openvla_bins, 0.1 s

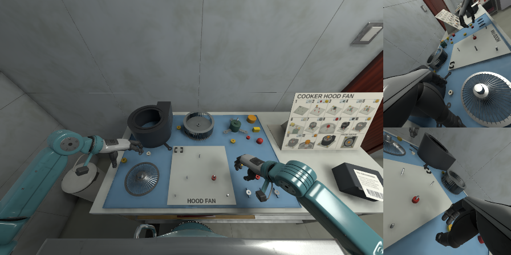R 214 189 538, 0 66 76, -37 -70 61, 30, tips 15 24 125, 24 69 125, 6 69 125. L -274 130 553, 0 66 75, -78 47 -41, 96, tips 15 12 123, 21 -106 124, 4 -106 125. Base. Head 0 49. Camera 1405, 0 -66 -75

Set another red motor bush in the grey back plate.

146 130 132 126 123 122 81 128 128 128 128 128 128 128 128 128 128 128 128 128 128 128 255 128 128 128 128 128 128 128 128 128 128 128 128 128 128
